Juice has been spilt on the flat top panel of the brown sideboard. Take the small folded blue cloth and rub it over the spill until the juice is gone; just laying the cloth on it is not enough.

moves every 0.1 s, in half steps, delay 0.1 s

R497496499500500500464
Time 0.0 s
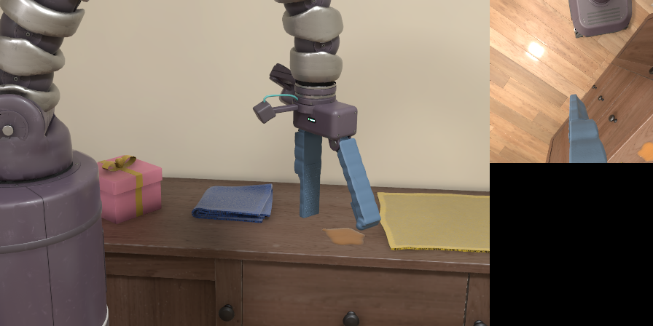C519 R528631554500600500439500579116e493504547

R493500514500498500500
R486502537500494500500
R477506565500490500500
R470508583500488500500
R466510595500486500500
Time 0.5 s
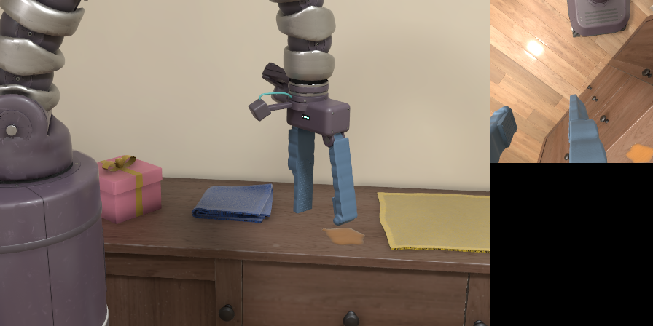C519 R525632564500600500435500576080e493505553

R467510597502484499500
R472508597502484499500
R472508597503484501500
R469510600503486501500
R469510600504486500500
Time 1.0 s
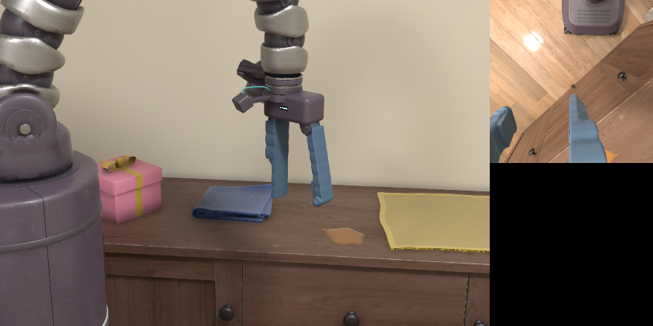C519 R517636590500600498424501566080e489506575

R470510598504484500500
R470510598503484501500
R470508598503484501500
R470508598504484500500
R470510598504486500500e475518576
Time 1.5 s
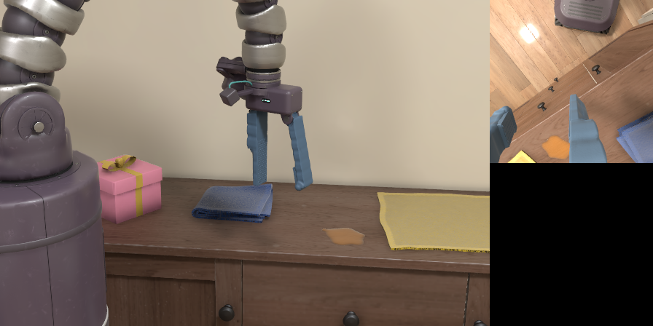C519 R509639617500600499416501554080e485510596

R472510597503486501500e476520577
R471510599502484499500e479522571
R470510598504484500500e477522565
R470510598504486500500e477524565
R473510598503486501500
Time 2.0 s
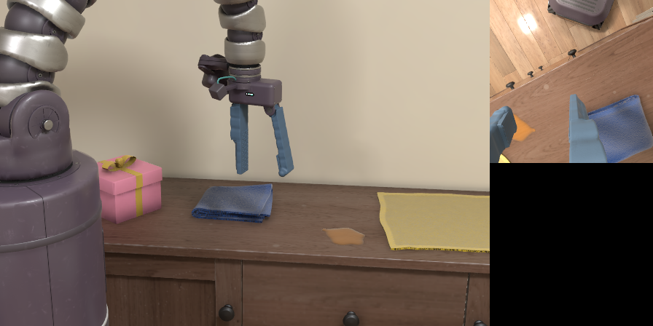C519 R500643644500600499409501541080e477516617

R471510599503484501500
R471510599504484500500
R469516596504484500500
R474516597504486500500
R474524593503486501500
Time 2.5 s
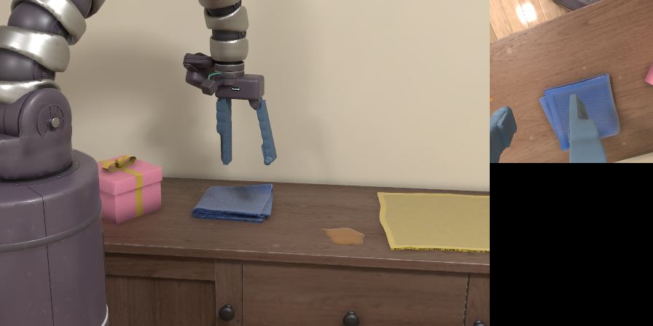C519 R492647671500600499404501527080e470524636

R473530591503486501500
R477540583504490500500
R483550566
R490554540
R499544520
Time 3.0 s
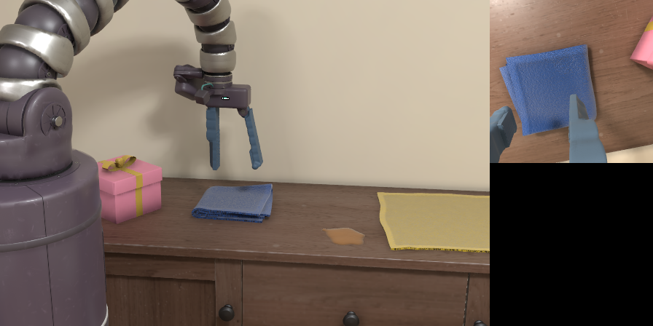C519 R485659693500600498402500519080e465541652

R499532503
hold
R502496499
hold
hold
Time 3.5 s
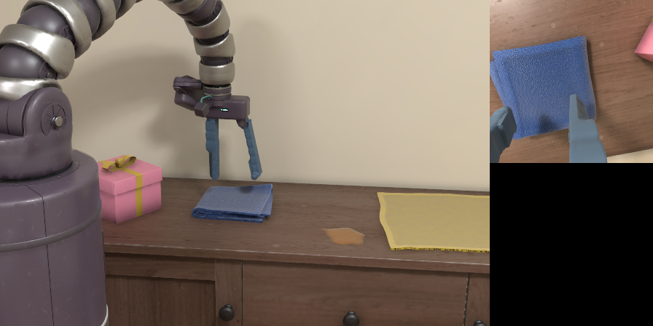C519 R485665694500600500402500519080e465547654

hold
hold
R500494496
hold
R500494496
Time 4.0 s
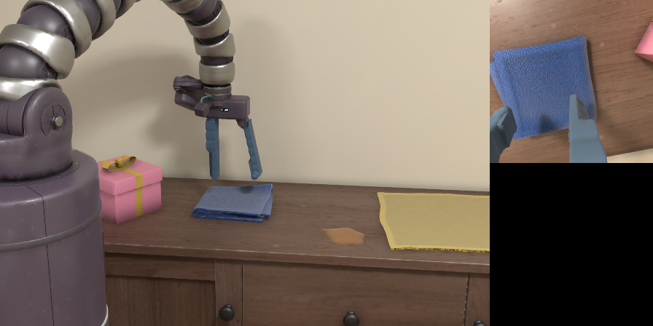C519 R485665694500600500402500519080e465546654

hold
hold
R501500497
R500520493
R501546487500498500500
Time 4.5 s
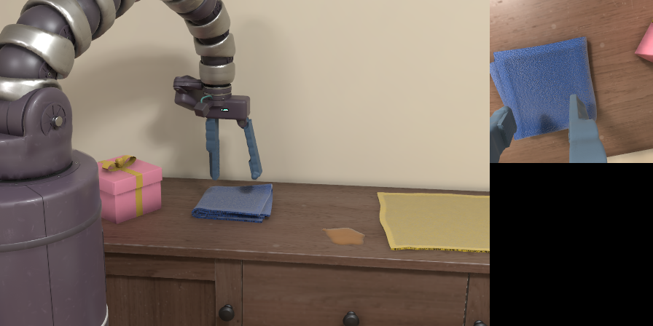C519 R485665694500600500402500519080e465546654

R501558487
R501556487
R501536490
R500514493
R500502496502500499500
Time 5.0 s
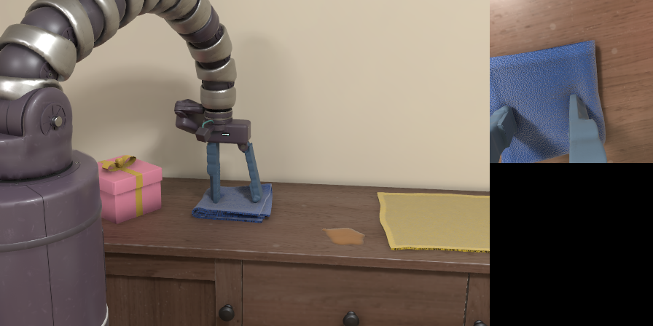C519 R486678691500600499402500518080e467556655

hold
hold
R500500496
hold
hold
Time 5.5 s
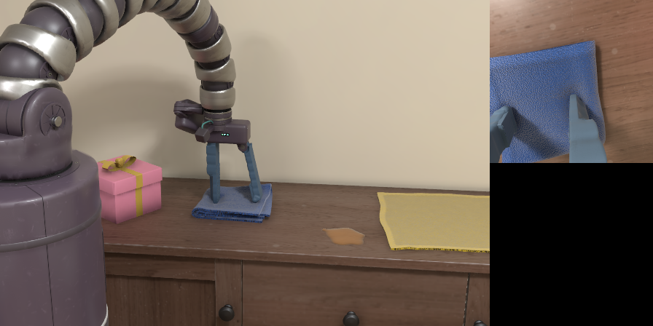C519 R486678691500600500402500518080e467556655

hold
R502502496500500500489
R504502495500500500477
hold
R505500497500500500480
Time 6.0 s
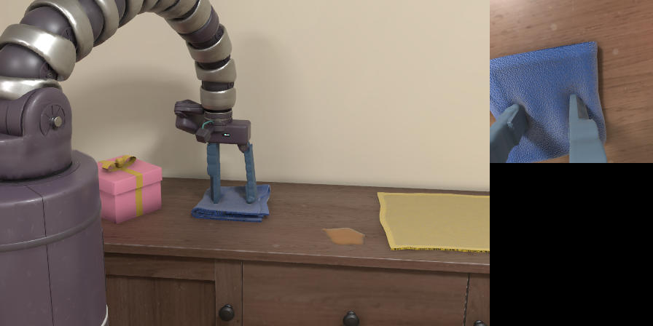C519 R486678691500600500402500518058e467556655

hold
R505502497500500500487
R505502497
R507500496500500500486
R507500496
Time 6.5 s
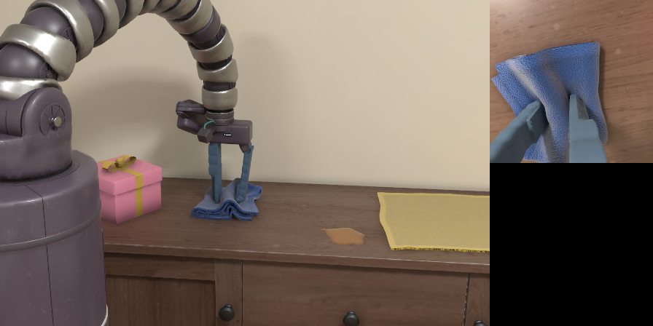C519 R487678691500600500402500518033e468556654

R505502497500502500485
R505502497
R505500497500500500482
R507500496
R507502496501500497500
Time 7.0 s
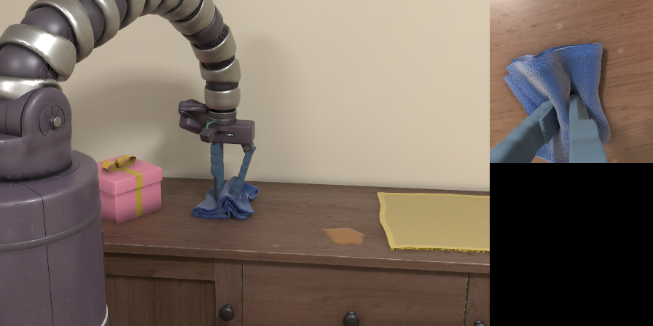C519 R488678691499600500402499518015e469557654

hold
R504496495
R504478495
R506454494
R514430489
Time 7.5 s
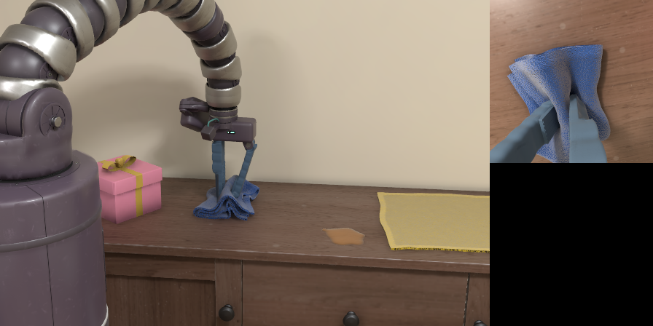C519 R489675691500600501402500518015e469555654

R526416481498498501500
R546426468498494501500
R566452455498494501500
R578478448497494499500
R580490444499492498500
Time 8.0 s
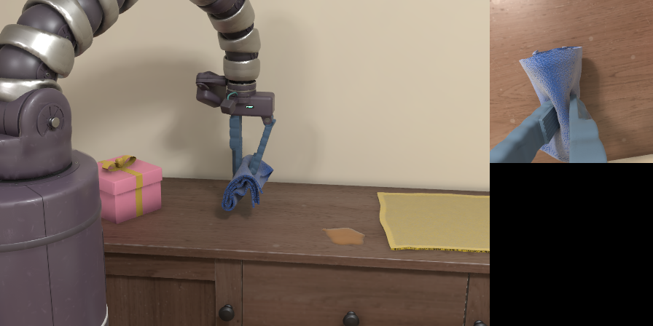C519 R501659683499600501401499515015e475541646

R579494445499492498500
R580494444499494498500
R579496445499492498500
R580498444499492498500
R580498444499492498500
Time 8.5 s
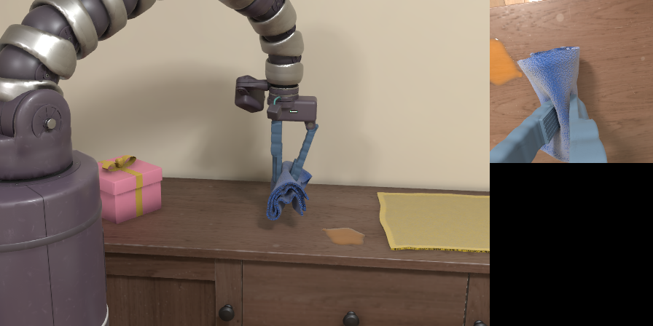C519 R523659668499600500400499508014e491542635

R577502446501492497500
R576516449501492497500
R567534452499494498500
R545554466
R527562483500498496500
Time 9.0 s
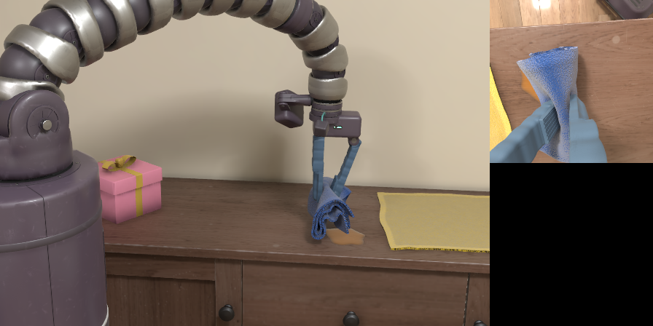C519 R543665654498600500400498503014e505550626

R510556494
R499546498
R497522499
hold
R494500499
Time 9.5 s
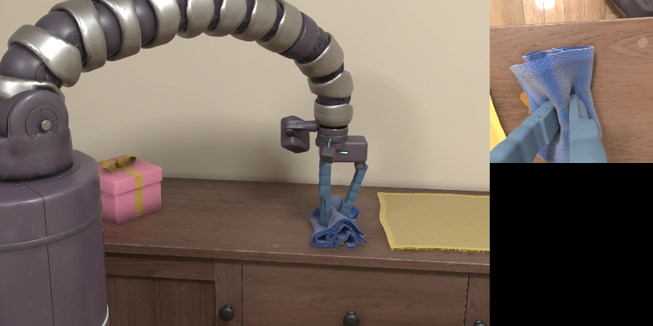C519 R546676652500600500400500502014e508561625

hold
hold
hold
hold
R492502488
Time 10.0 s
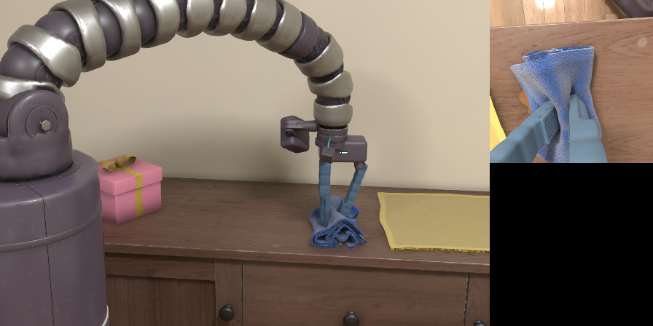C519 R546676652500600500400500502014e508561625

R488502467
R492502450
R507502444
R526502452
R548500467
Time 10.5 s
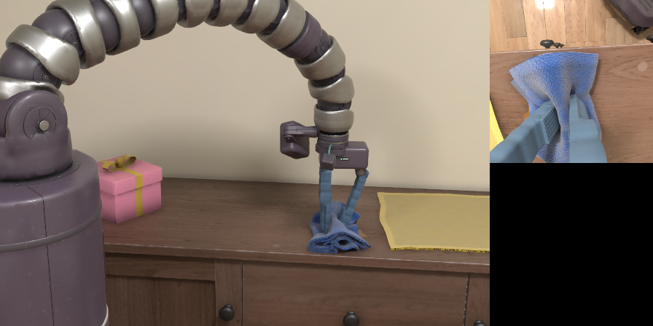C519 R546677643500600500400500502014e509557620

R556502488
R551506510
R540502533
R527502549
R507502559
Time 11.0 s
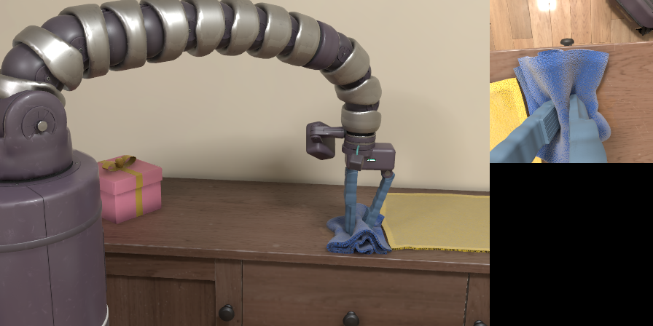C519 R559677644499600499400499502014e516567618

R486504559
R467500552
R448504533
R439502513
R440502488
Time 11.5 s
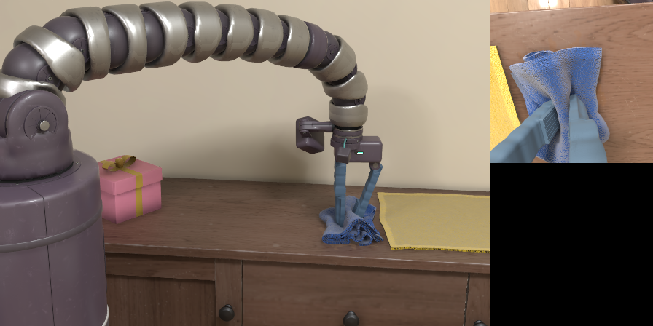C519 R553677656500600500400500502014e511570626

R451502468
R468502449
R489502443
R511504443
R530504454
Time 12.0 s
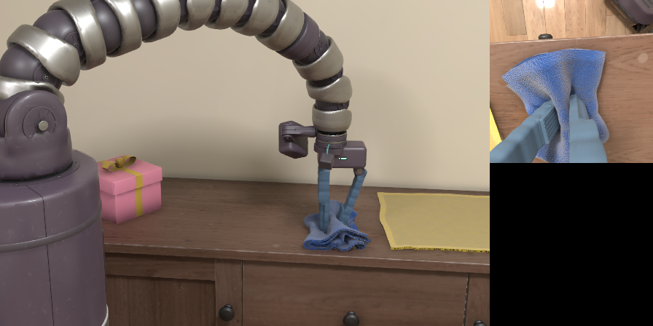C519 R545678646500600501400500502014e509559622

R547504473
R551504494
R545504519
R529504538
R510504548
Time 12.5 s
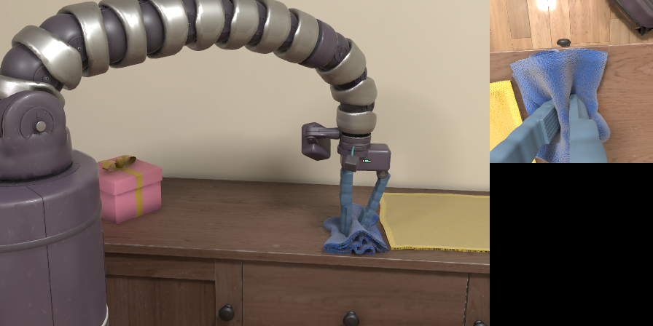C519 R557678644498600499400499502013e515565618

R490504551
R471504544
R458504527
R454504506
R460504485
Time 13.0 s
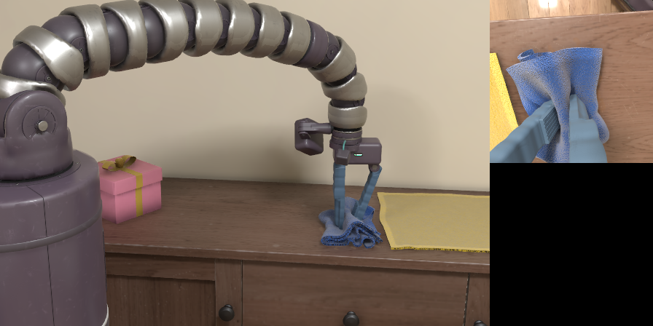C519 R553678653501600500400501502014e512568625

R472502471
R482504461
R500504460
R513504465
R523504476
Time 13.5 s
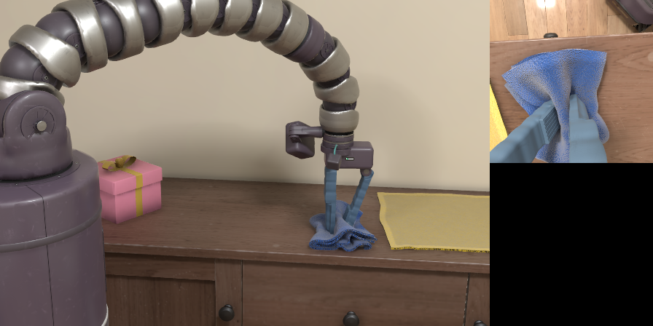C519 R549678646500600501400500502014e511561621

R525504491
R523502507
R516502518
R506504525
R496504527
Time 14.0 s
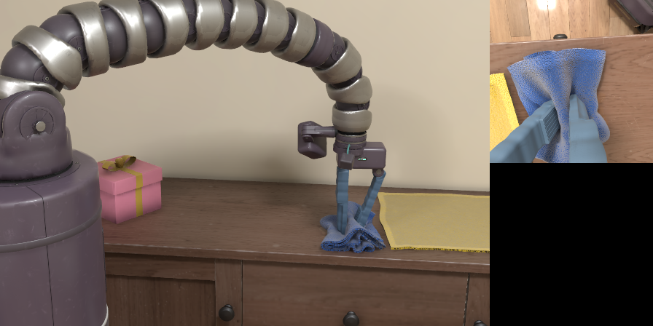C519 R555678646499600499400499502014e514565620

R487502525
R485504517
hold
hold
R493504504
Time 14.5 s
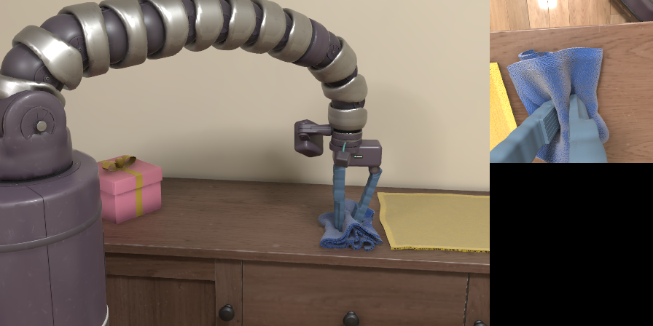C519 R553678650500600500400500502014e512566623

hold
hold
hold
hold
hold
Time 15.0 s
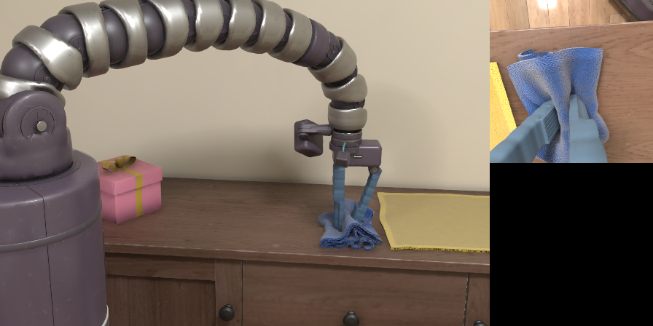C519 R553678650500600500400500502014e512566623

hold
hold
hold
hold
hold
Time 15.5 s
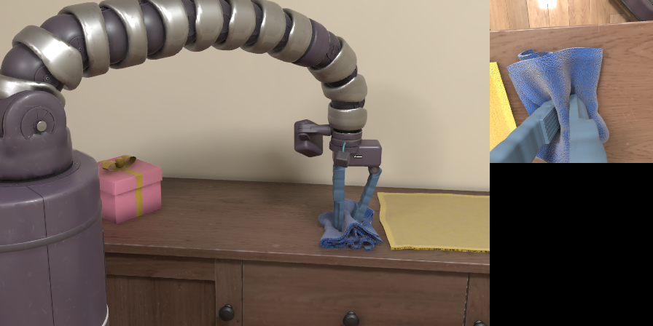C519 R553678650500600500400500502014e512566623

hold
hold
hold
hold
hold
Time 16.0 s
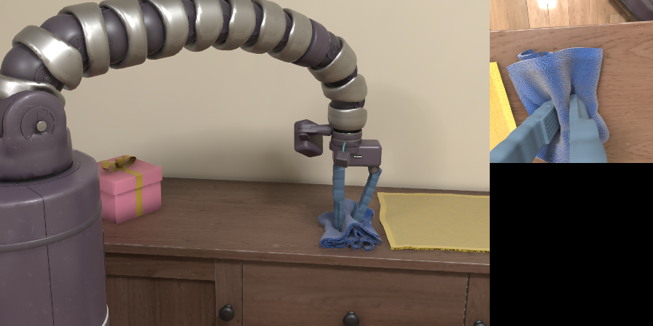C519 R553678650500600500400500502014e512566623

hold
hold
hold
hold
hold
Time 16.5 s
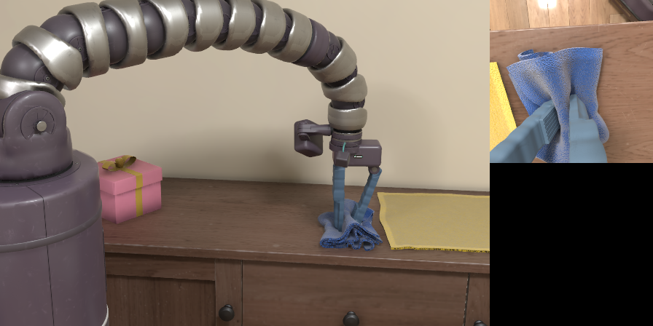C519 R553678650500600500400500502014e512566623

hold
hold
hold
R497476502
R492452505
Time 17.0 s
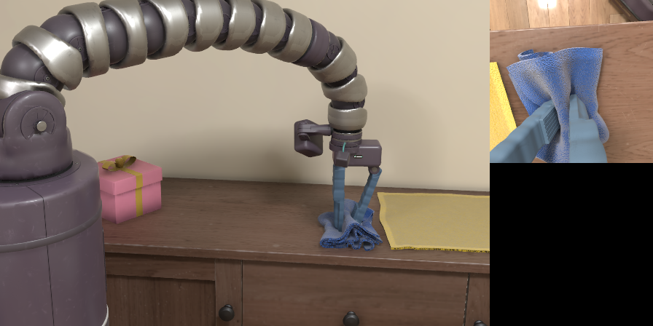C519 R553678650500600500400500502014e512566623

R477428512500502500500
R459420521500504500500
R441432538500504500500
R420460549498506501500
R414482555498508501500
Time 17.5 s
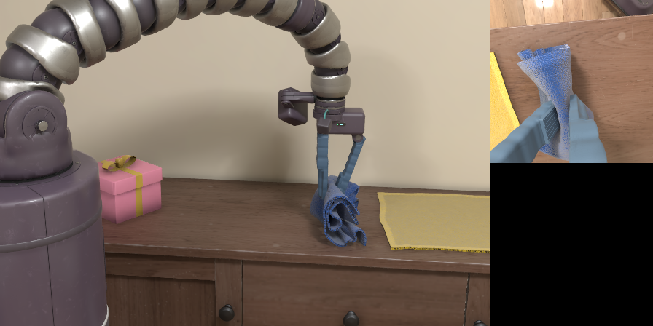C519 R545662655500600501400500504014e506549625

R410494556498508501500
R409496554501508502500
R410494556503506501500
R413494553500506500500
R412498552500508500500
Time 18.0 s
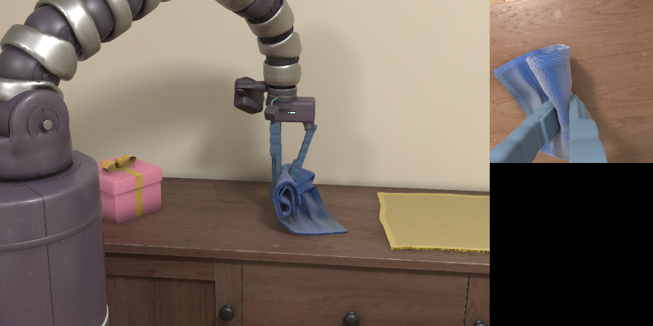C519 R518660672500600500401500512014e490543636

R411500554501508502500
R412502552501508502500
R419506547503506501500
R428508544503506501500
R443508534
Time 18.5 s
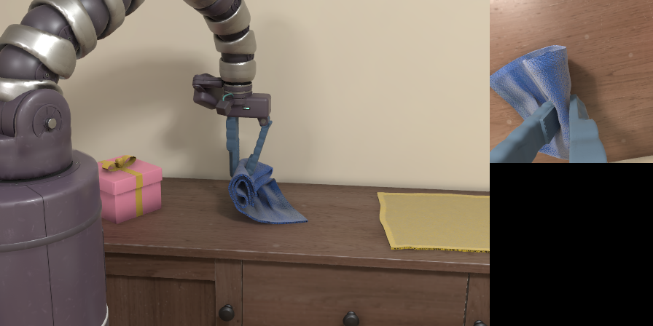C519 R495662686500600500402500517013e474543647

R459508524
R478504510
hold
hold
hold
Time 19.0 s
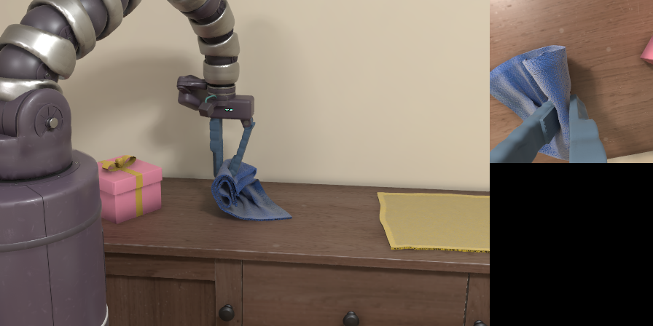C519 R488664691500600500402500518013e467545652

hold
hold
hold
hold
hold
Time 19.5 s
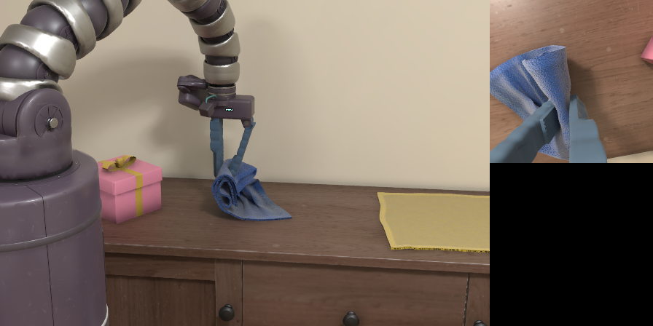C519 R488664691500600500402500518013e468545651

hold
hold
hold
hold
hold
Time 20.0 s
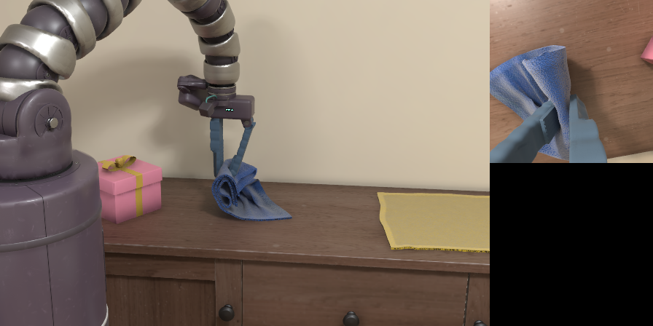C519 R488664691500600500402500518013e468545651

hold
hold
hold
hold
hold
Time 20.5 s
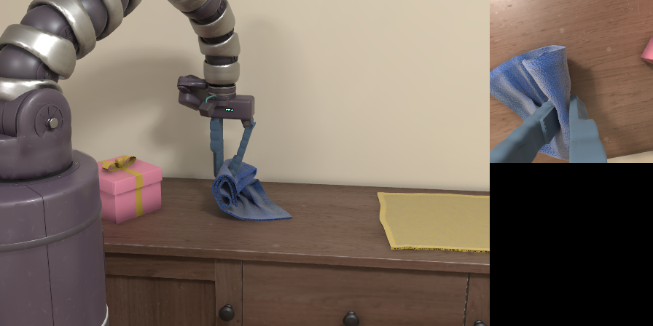C519 R488664691500600500402500518013e468545651

hold
hold
hold
hold
hold
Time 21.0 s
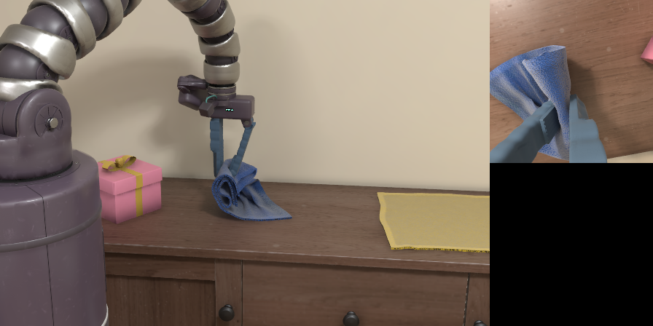C519 R488664691500600500402500518013e468545651

hold
hold
hold
hold
hold
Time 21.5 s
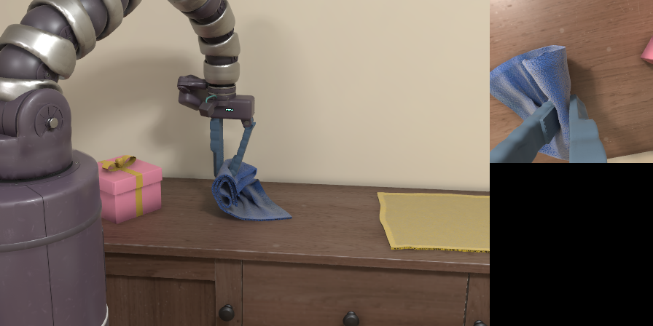C519 R488664691500600500402500518013e468545651

hold
hold
hold
hold
hold
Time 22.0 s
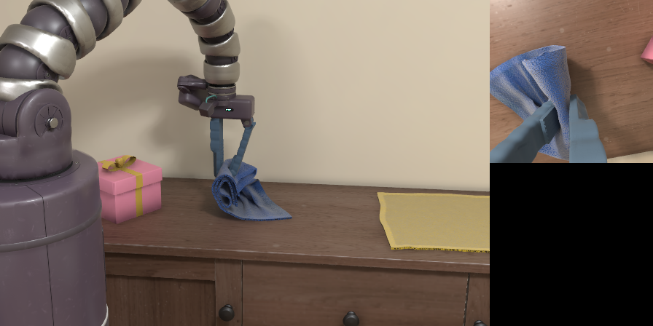C519 R488664691500600500402500518013e468545651

R502520496
R504542495499502498500
R505554497
R504546495
R503528493
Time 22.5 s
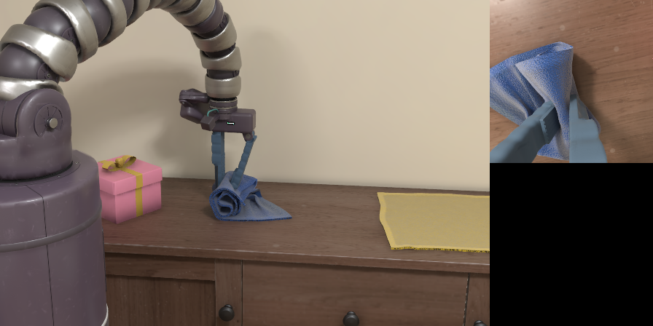C519 R488673691500600499402500519013e469552653

hold
R501496497502502499500
hold
hold
hold
